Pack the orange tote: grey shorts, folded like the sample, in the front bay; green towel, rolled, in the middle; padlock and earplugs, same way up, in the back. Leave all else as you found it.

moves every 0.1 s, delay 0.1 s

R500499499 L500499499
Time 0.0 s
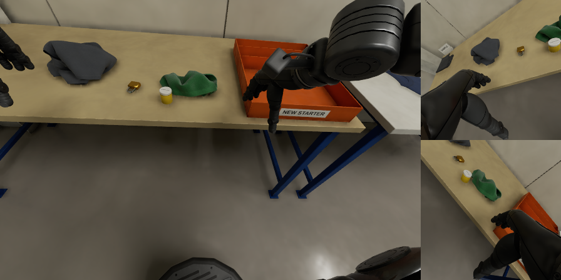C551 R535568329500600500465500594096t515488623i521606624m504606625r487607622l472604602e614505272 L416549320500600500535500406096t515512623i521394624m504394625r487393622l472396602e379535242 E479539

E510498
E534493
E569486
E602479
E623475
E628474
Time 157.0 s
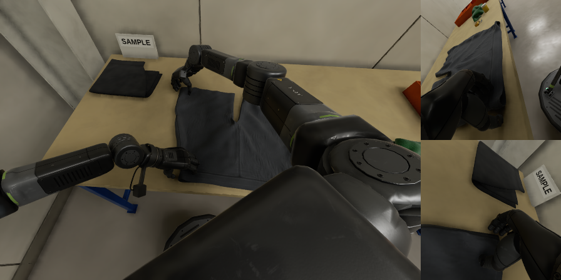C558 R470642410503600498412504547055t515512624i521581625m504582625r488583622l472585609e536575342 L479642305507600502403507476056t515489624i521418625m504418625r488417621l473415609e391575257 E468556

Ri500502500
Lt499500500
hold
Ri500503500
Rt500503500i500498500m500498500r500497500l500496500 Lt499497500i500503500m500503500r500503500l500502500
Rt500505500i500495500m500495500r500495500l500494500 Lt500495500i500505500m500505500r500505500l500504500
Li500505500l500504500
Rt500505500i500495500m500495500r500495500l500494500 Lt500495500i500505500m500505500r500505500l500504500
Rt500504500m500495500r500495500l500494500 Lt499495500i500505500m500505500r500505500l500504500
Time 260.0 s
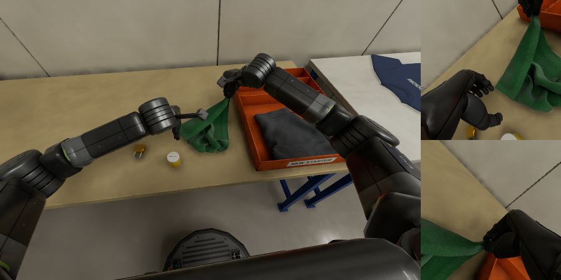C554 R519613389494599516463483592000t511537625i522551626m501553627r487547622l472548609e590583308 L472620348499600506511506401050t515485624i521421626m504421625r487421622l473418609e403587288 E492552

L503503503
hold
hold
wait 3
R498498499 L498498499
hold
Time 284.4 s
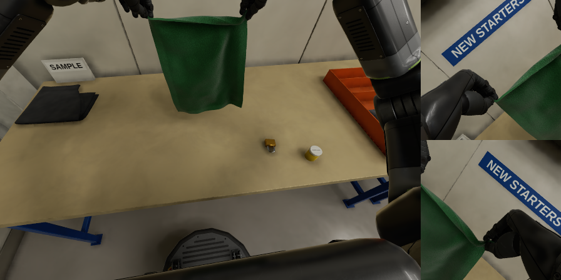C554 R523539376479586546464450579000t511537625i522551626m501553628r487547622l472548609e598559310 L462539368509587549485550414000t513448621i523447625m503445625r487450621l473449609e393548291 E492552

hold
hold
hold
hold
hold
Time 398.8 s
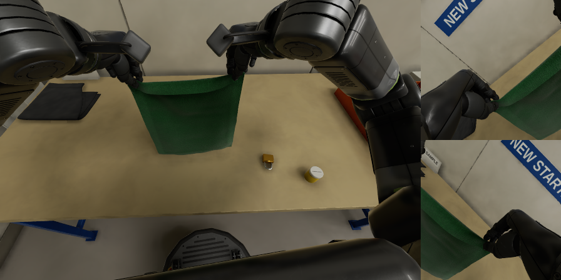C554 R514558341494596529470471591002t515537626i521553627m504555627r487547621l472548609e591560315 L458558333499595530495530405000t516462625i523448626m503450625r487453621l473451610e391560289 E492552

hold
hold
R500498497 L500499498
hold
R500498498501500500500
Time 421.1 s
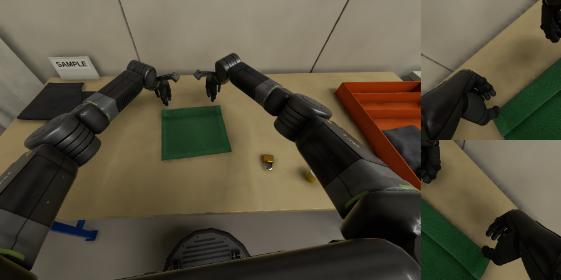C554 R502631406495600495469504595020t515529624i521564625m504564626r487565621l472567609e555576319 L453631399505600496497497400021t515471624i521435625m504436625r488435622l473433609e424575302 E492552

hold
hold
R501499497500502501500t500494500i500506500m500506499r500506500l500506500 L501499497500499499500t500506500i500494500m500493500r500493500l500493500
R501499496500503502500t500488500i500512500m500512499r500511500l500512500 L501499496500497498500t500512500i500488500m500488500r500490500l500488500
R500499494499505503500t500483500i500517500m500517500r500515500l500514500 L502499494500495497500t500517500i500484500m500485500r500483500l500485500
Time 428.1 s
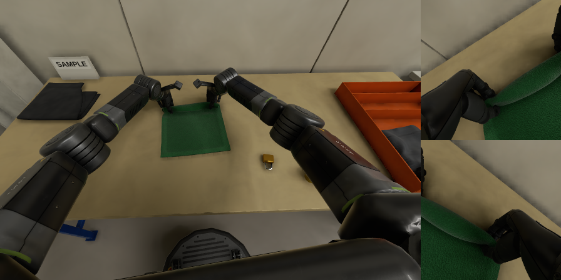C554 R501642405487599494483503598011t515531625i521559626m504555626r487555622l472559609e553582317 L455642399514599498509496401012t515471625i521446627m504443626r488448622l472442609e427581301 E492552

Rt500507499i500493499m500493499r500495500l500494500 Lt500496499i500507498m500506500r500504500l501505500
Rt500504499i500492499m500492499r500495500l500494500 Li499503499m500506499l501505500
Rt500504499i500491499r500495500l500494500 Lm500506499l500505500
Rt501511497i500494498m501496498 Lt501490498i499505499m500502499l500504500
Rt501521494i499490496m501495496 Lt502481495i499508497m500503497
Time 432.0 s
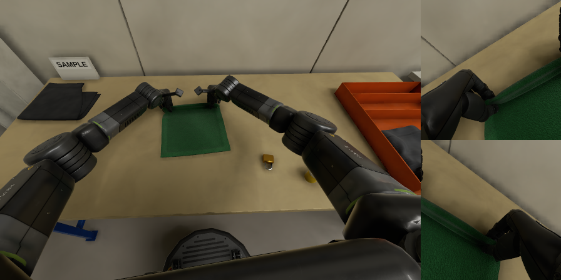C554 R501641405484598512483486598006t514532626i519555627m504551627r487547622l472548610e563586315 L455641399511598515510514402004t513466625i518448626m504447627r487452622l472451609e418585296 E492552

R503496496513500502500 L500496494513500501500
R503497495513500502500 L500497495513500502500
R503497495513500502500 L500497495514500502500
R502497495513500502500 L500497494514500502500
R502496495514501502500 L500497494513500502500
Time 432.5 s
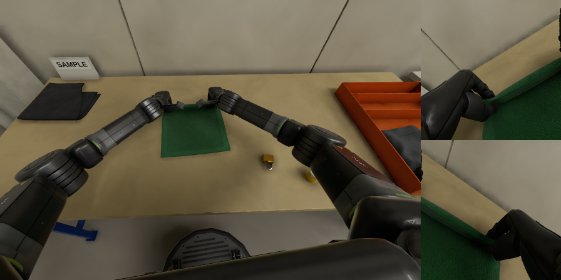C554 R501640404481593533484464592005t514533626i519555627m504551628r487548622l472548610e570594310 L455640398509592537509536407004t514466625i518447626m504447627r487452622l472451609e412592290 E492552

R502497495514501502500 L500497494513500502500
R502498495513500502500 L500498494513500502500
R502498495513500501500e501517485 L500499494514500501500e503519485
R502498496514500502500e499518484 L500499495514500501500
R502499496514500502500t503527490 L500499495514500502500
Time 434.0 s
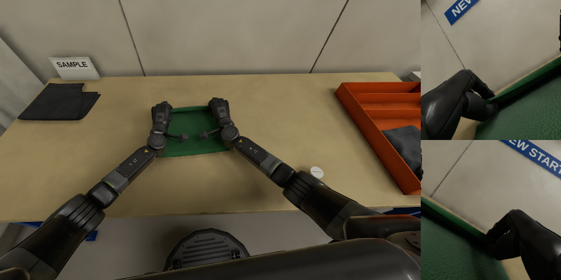C554 R502640400475560576488420559004t514535625i519556627m504553628r487548622l472548610e566617289 L455639393503560580504580440004t514465624i518446626m504446627r487452622l472451609e418614272 E492552

hold
Rt503523492i501485495m501491495r500501499l500502500 Lt503480493i502515495m500508496r500499500l500498500
Rt502510496i501496497m500502497r500507500l498510501 Lt502492497i502503499m500499498r500493500l499493501
Rt501496499i501508500m500508497r500517500l498517501 Lt501505499i502491499m500489499r500483500l499481501
Rt500490499i500511498m500509496r501517500l500517500 Lt500510500i500491498m501486499r500486500l500478500
Rt499488500i500512498m501513498r501513500 Lt499512500i500488498m501487498r501491499l501486499
Rt499490500i500508498r501507499l501506499 Li500489499m500494499r500493499l501494499
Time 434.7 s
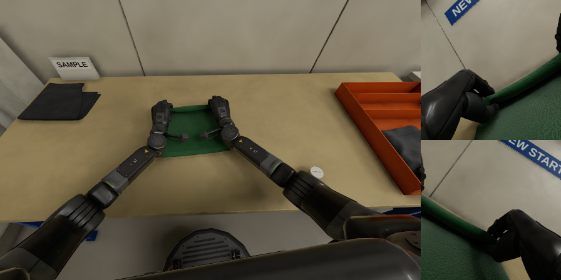C554 R502640400476560576489420559014t516532624i521563627m504560625r487562622l470563610e567617289 L455639393503560580505580440015t516468624i521440626m504437626r487438622l471435610e418614272 E492552

R499498499t500496500i500503500m500506501l501504499 Lt500503500i500494500
Rt500498500i500499500 Lm500501500
Rm500499500 Lm500501500
Ri500499500m500499500
R499498499 L501498499
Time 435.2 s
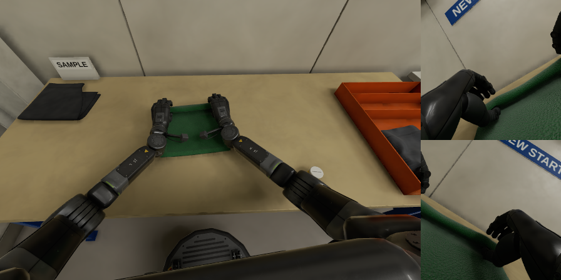C554 R502639400476560576489420559028t515525624i521569625m504569625r488569621l472570609e567617289 L455639393503560580505580440029t515475624i521431625m504431625r487431621l472429609e418614272 E492552

Lt500501501
R500497498
hold
L501498498
R500498499t500500501
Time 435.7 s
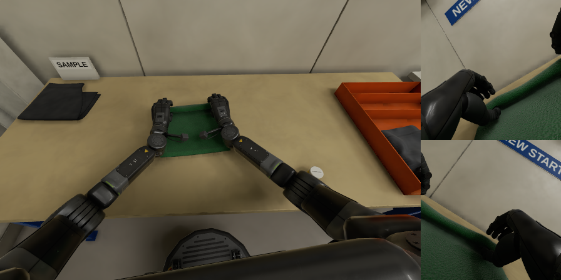C554 R502639399476560576489420559029t515525624i521569625m504568625r488569621l472570609e567617289 L455639393503560580505580440029t515475625i521431625m504432625r487431621l472429609e418614272 E492552

hold
R500497499t500501500 L500498499
L500497499
hold
R500498498
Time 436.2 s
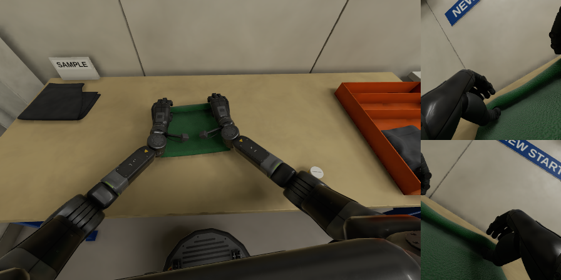C554 R502638399476560576489420559028t515526624i521569625m504568625r488569621l472570609e567617289 L456638393503560580505580440029t515475625i521431625m504432625r487431621l472429609e418614272 E492552

L500498498t500500499
R500498498
hold
R500498499 L500498499
hold
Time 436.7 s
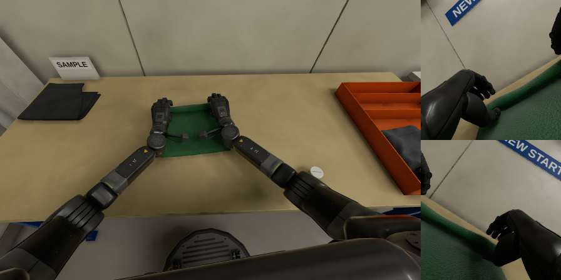C554 R502638399476560576489420559028t515526624i521569625m504568625r488569621l472570609e567617289 L456638393503560580505580440029t515475624i521431625m504432625r487431621l472429609e418615272 E492552

hold
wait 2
R500498497 L501499497
R500499494 L501499495499500500500
R501499491 L502499491
R501499489499500500500 L502499489499500500500
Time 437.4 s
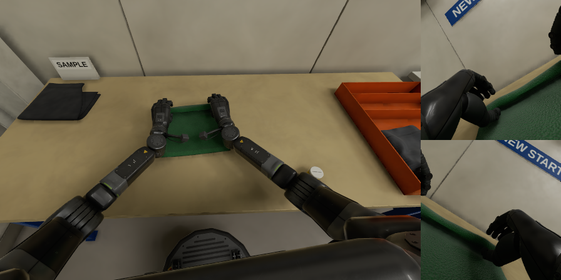C554 R502638398476560576489420559028t515526624i521569625m504568625r488569621l472570609e568617288 L456638391503560580505579440029t515475624i521431625m504432625r487431621l472429609e417615271 E492552

R501498487498500500500 L502499487498500500500
R502497486497501499500 L501496487497500499500
R502493489495501499500 L501493488495499499500
R501491491492500499500 L501491491492500499500
R501487495489500499500 L502487495489500498500
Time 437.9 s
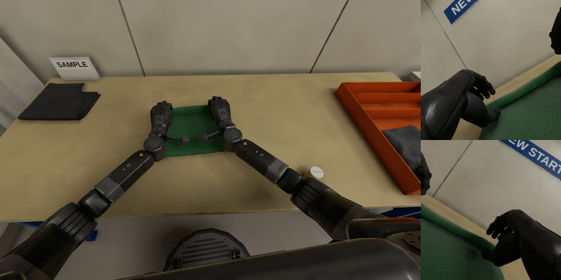C554 R502637392477565573489424564028t515526624i521569625m504568625r488569621l472570609e572618286 L456637386503565576506576435029t515475624i521431625m504432625r487431621l472429609e414616267 E492552

R500486497486500498500 L500485498486500498500
R500486501484500498500 L500486501484500498500
R499488503483499497500 L499488504483500498500
R499489506483499497500 L500489506483500497500
R499490507483500498500 L500490506483500497500
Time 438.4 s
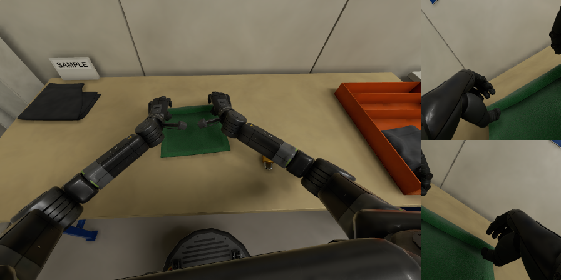C554 R502631392479582554486443581028t515526624i521568625m504568625r488569621l472570609e578609295 L457632385506582557508557418029t515475624i521431625m504432625r487431621l472429609e407607274 E492552

R499492507483500498500 L499492507483501498500e496472524
R498494507483500498500 L499495507483501498500
R498496507483500498500 L498496508483500497500
R498498507483500498500 L499498507483500497500
R499498508483500498500 L499498508483500498500
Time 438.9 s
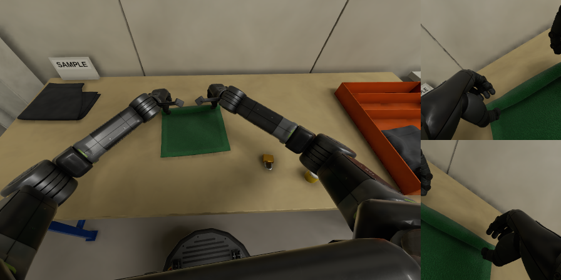C554 R502630395483595527484470594028t515526624i521568625m504568625r488569621l472570609e576597306 L456630388510595530510529405029t515475624i521431625m504432625r487431621l472429609e406594285 E492552

R499498508483500498500 L500498508483500498500
R499498508484500498500 L499498508484500497500
R499499507486500498500 L499499507486500498500
R499499506489500498500 L499499506489500498500
R499499504492500499500 L500499504492500499500
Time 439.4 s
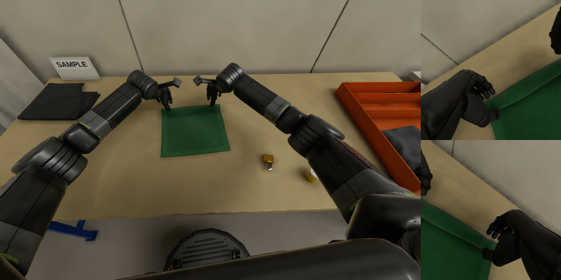C554 R502630398486599500483498599028t515526624i521568625m504568625r488569621l472570609e566587314 L456630392513599503510502400029t515475624i521431625m504432625r487431621l472429609e414585294 E492552

hold
hold
hold
R500500501500499499500t500498500i500502500m500502500r500502500l500502500 L500499501500500500500t500502500i500499500m500498500r500498500l500498500
R500501504499499499500 L499500504499501500500
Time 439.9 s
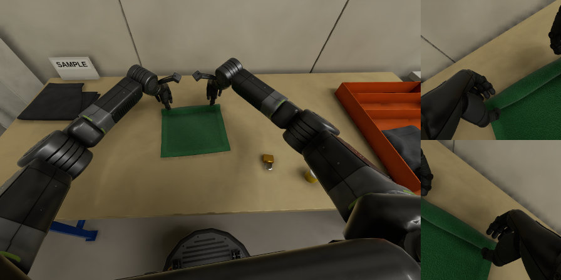C554 R501630399487599495483503599028t515526624i521569625m504568625r488569621l472571609e563585316 L456630392514599498510497401029t515475624i521431625m504432625r487431621l472429609e417583297 E492552

R499502507498498498500t500498500 L499501507498502501500
R499503509498497498500 L499503508498502501500
R498504510498497498500 L499504510498502501500
R499507510498498498500 L498506509498503501500
R499508508499498499500 L499509507498502501500
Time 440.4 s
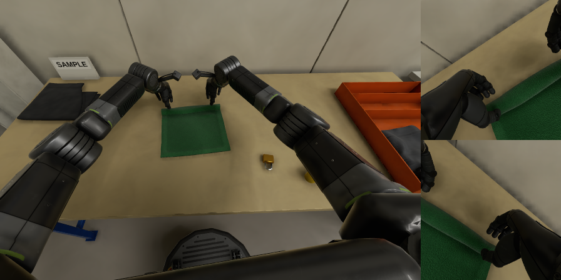C554 R501632403490599491479507598032t515523624i521570625m504570625r488571621l472572609e556582317 L455632397513599494507493400032t515477624i521430625m504430625r487429621l472427609e423580300 E492552

R500511505499499499500 L499510505
R500511502 L500511502
R500510500 L499510500
R500507499 L500508499
R500505499 L500505499
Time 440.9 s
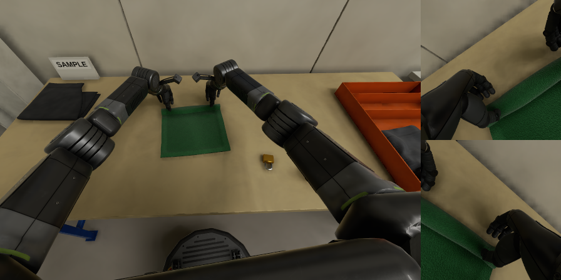C554 R501638405491599489478509597032t515523624i521570625m504570625r488571621l472572609e548579318 L455638399512599492505491401032t515477624i521430625m504430625r487429621l472427609e430579302 E492552

hold
R501500498
hold
hold
L500499498
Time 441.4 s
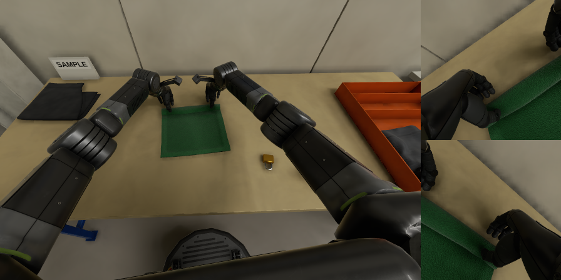C554 R501639405491599489478509597032t515523624i521570625m504570625r488571621l472572609e547580317 L455639399512599492505492401032t515477624i521430625m504430625r487429621l472427609e432579302 E492552

R500499498 L500500498
R500501498 L500501498
R500503498 L501502498
R500503498 L501503498
R500503498 L501503498
R500503498 L501503498
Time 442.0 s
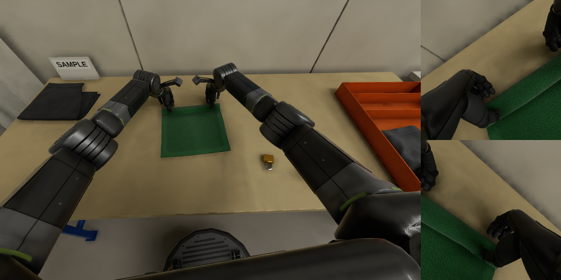C554 R501641405492599489478509597032t515523624i521570625m504570625r488571621l472572609e546580317 L455641399512599492505492401032t515477624i521430625m504430625r487429621l472427609e432580302 E492552

R500503497 L501503497
R500503497 L501504497
R500504498 L501503498t500500501
L501502498
R500503498 L500502498
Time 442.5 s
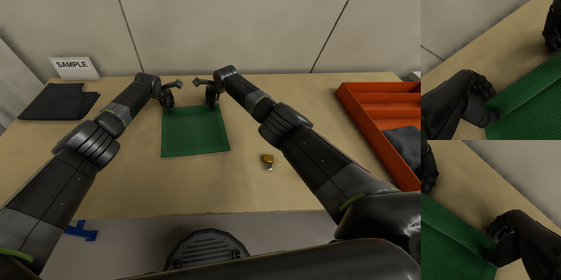C554 R501642405491599489478509597031t515524624i521570625m504570625r488571621l472572609e545581317 L455642399512599492505492400031t515476624i521430625m504430625r487429621l472427609e433580302 E492552

Rt501499500 L500503498
hold
L500503499t501502500
Rt501498501
hold
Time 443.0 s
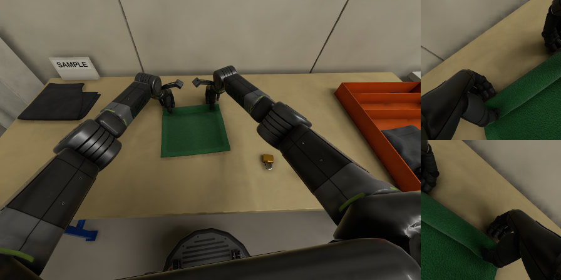C554 R501643406491599489478509597031t515524624i521570625m504570625r488571621l472572609e545580318 L455643399512599492505491401031t514476624i521430625m504430625r487429621l472427609e434580303 E492552

L500503498t502502501
hold
Lt502502501
Rt501501500i500498500m500497500r500498500l500497500 Lt501499500i500501500m500503500r500502500l500503500
R500503498t500504500i500495500m500495500r500496500l500495500 Lt501496500i500504500m500505500r500505500l500505500
Rm500495500r500496500l500495500
Ri500495500m500495500r500496500l500495500 Lt501496500m500505500r500505500l500505500
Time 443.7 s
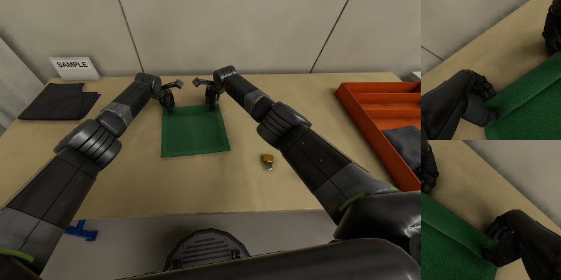C554 R501643406491599489478509597027t514525624i521567625m504567625r488568621l472569609e544580318 L455643399512599492505491401028t514475624i521432625m504433625r487432621l472431609e434580303 E492552

Rt501505500i500495500m500495500r500496500l500495500 Lt501495500i500504500m500505500r500505500l500506500
R500503499i500495500m500495500r500496500l500495500 Lm500505500l500506500
Rt501500500i500495500m500495500r500496500l501495500 Lt501500500i500504500m500505500r500505500l501506500
Ri500495500m500495500r500496500l501495500 Li500504500m500505500r500505500l501506500
Ri500495500m500495500r500496500l500495500 Lm500505500r500505500l500506500
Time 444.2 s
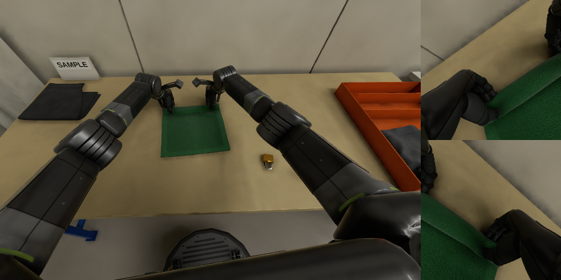C554 R500643406491599489478509597019t514526624i521560625m504560625r488563621l472561609e544580318 L455642399512599492505491401021t514474625i521438625m504440625r487439621l472439609e434580303 E492552

R500504499i500495500m500495500r500496500l500495500 Li500504500m500505500r500505500l500506500
Ri500494500m500494500r500495500l500495500 Li500504500m500506500r500505500l500506500
Ri500494500m500494500l500495500 L500504498i500504500m500506499r500505500l500506500
Ri500493499m500493499r500495500l500495500 Li500505500m500507499r500505500l500505500
Ri500492498m500493499r500495500l500495500 Li500505500m500507499r500505500
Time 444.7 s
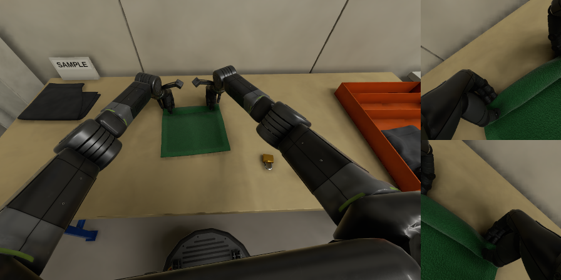C554 R500643406491599489478509597014t514525624i521554626m504553627r488556621l472554609e544580318 L455643399512599492505492401016t514475624i521443625m504446626r487447622l472448610e434580303 E492552

Rt501508499i499494498m500497498r500492500l500496500 Li500505500r500505500
Rt502517496i499491496m501495497r500493500 Li500506500m500505500r500504500
Rt502526493i498488495m501494496 Li500506499m500504499
Rt502526492i499489495m501494497 Li500506498
Rt502523493 Lt501487498m501504498
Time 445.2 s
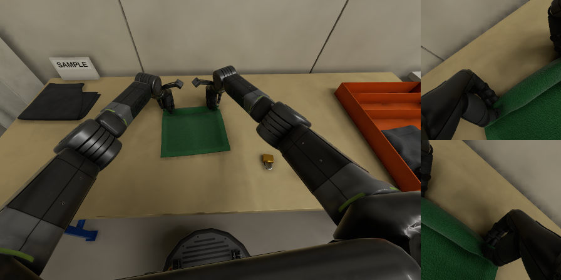C554 R500643406491599489478509597005t515529624i521548625m504549625r488548622l472549609e544580318 L455642399512599492505492400010t515475625i521450626m504452626r487452622l472451610e434580303 E492552

Rt502523493i499489496m500494498 Lt501479495i499507497m501505497
Lt502473492i499509496m501507496
Ri498488495m500493497 L499505499
Rt501523492i499487494m500492496 Li498510496
Rt502524492 L499504499t502476493i498510496
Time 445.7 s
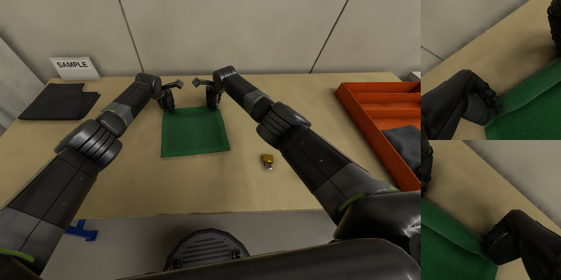C554 R500643406491599489478509597004t516530624i520548625m504549625r488547622l472549609e544580318 L455643399512599492505492401004t515471624i522452625m504453625r487453622l472451610e434580303 E492552

R501505499 Li498511496
Rm502492497 Lt503476492
R501504499 Lt503476492i499512495
Lt503475492
Li498512495
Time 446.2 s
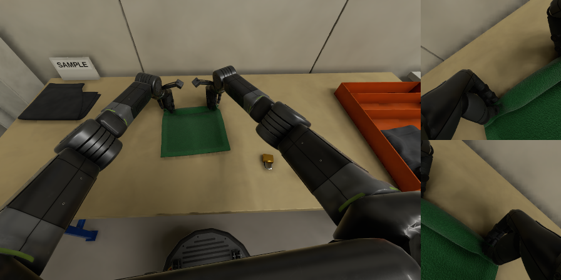C554 R500643406491599489478509597003t515530624i519548625m504548626r488547622l472549609e544580318 L455642399512599492505492400003t515470624i523453625m504453626r487453622l472451610e434580303 E492552

hold
hold
L498504499
hold
Li500512495
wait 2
R501502498502500500500 L497502498502500501500
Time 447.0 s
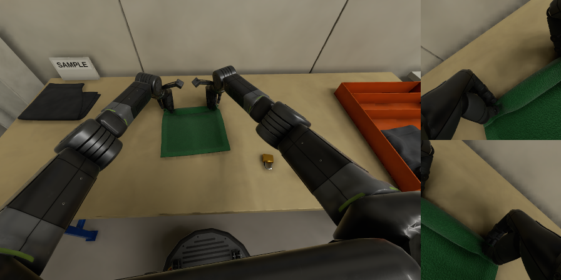C554 R500643406491599489478509597003t515530624i519548625m505548626r488547622l472549609e544580318 L456642399512599492505492400003t514470625i517453624m504453626r487453622l472451610e434580303 E492552

R502500498504500500500 L497500498504500501500
R502496497506500501500 L496497497506500502500
R503493495509500501500 L496493495508500502500
R503491492511500502500 L497491492510500502500
R503489491513500502500 L498490491512500502500
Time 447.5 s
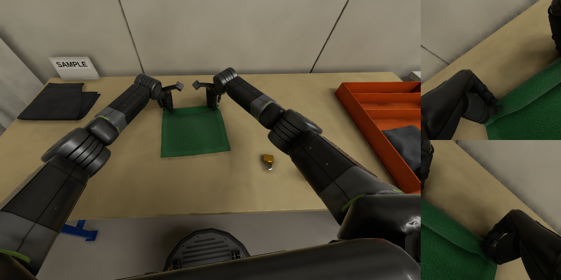C554 R500641404490600499478499597002t515532624i519549625m505548626r488547622l472549609e553585316 L455640398510599501505501400002t514469625i517452624m504452626r487453622l472451610e427584299 E492552

R503489490513500502500i500486494 L499490490514500502500
R503491490514500502500 L499491489514500502500
R503493489514500502500 L499493488514500502500
R503494489514500502500 L500494489514500502500
R503495489513500502500 L500496489513500502500
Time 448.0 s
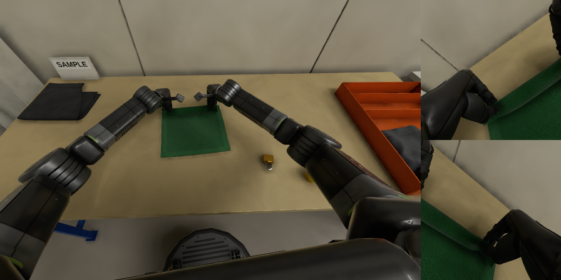C554 R501636401487597522478476594002t516532624i521549625m505548626r488547622l472549609e567594310 L455636394507597525504524403002t514468625i517452625m504452626r487453622l472451610e414591291 E492552

R503497490513500502500 L500497489513500502500
R503498489514500502500e512516485 L500497489514500502500
R503498489514500502500e511517484 L500498489514500502500
R502498489514500502500e508518482 L500499488514500502500
R503499489513501502500 L500500488513500502500
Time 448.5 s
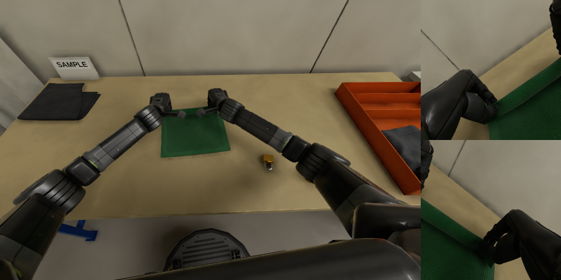C554 R502635396483588544479454586001t516532624i521550625m505548626r488547622l472549609e574602303 L456635390504588546503546411002t514468624i517452625m504452626r487453622l472451610e409600282 E492552

R503500488514500502500 L501500487514500502500e499518480
R503501488514500502500 L501500488514500502500
R502502488514500502500 L500502488514500502500
R502504488513501502500 L501504488513500502500
R502505487512500501500 L501506487512499502500
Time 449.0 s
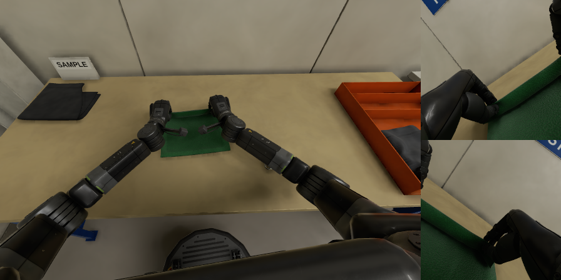C554 R502635392481575563481434573001t516533624i521550626m505549627r488547622l472549609e575613291 L456635385501575566501566425001t514468624i517452625m504452626r487453622l472451610e409610272 E492552

R502506487511500501500 L501506487511499501500
R502507489508500501500 L501507488508500501500
R502508491505500501500e496510485 L500507491505500501500
R502505494503500500500e499505492 L500506494
R501504495e500503494 L500505495501500500500
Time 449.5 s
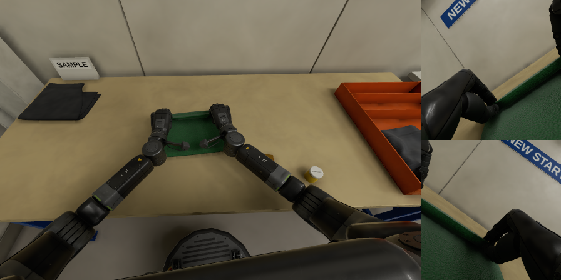C554 R503638387479565573483424563001t516533624i521550626m505549627r488547622l472549609e572621281 L457638381500565576500576435001t514468624i517451625m504452626r487453622l472451610e413618263 E492552

R501502497e500502497
Re500501499 L498501499
hold
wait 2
R500497499t501519494i499488495m500494496r499502500l500502500 L499498499t503479493i502511496m501505497r500499500l500499500
R500495499t500510497i500501500m499504498r499508500l499507501 L500496499t502489496i503501499m500496498r500492500l499495500
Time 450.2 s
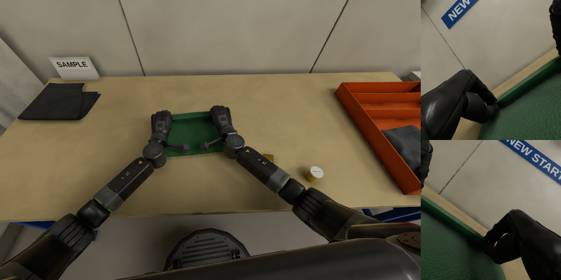C554 R503639386480565574482424562001t516533624i521550626m505549627r488547622l472549609e572622279 L457639380500564576500576436001t514468624i517451625m504452626r487452622l472451610e414619262 E492552

R500495499t499498500i500511500m499513499r499520502l499517501 Lt501501499i502488501m500487499r500486500l499484501
R500497498t499494501i499514501m500513500r500514500l500517500 L501498499t500505500i502483501m500484499r500485500l500482500
R500498496t498492501i499513498m501514499r501508499 L501498496t500507501i502482500m500486500r501490500l501487500
R501497492500500501500t499494501i499509499m501508500r501505499l501506499 L502497492t500506501i502488499r501493500l501494499
R501496489499500501500t500498500i500503499 L501497489499500499500t500502500i501496499m500497500l501498499
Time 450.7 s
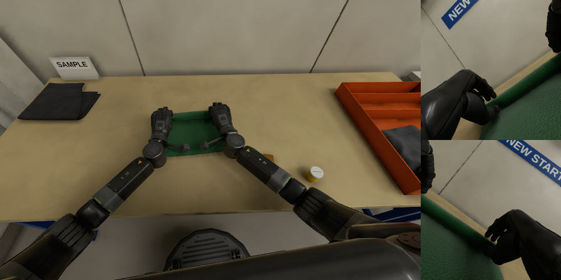C554 R503638385480565574482424562019t515529624i521563626m504563626r487563622l472567610e573622279 L457638379500565576500576435020t515471624i520437626m504436625r487437622l472434610e413619261 E492552

R502495489497501500500r500503500 L501496489497499499500i500501500
R501492491494500499500m499500500 L501492492494499499500
R501489495491500499500 L502488495491500499500
R500486499487500498500 L501486499488500498500
R499487502485500498500 L500486502485500498500
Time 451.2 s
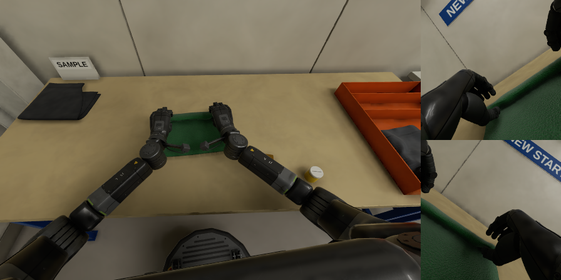C554 R504635381480570569483429568024t515527624i521567625m504567625r488567621l472569609e578620280 L458636375500570571502571430025t515473624i521434626m504433625r488433622l473432609e409617261 E492552

R499486505484500498500 L499487505484501498500e486475525
R499489507484500498500 L499488507483501498500
R498490509483500497500 L499490509483500498500
R499493510483500497500e497476529 L499493509483500498500
R498494510483500498500 L499495509484500497500
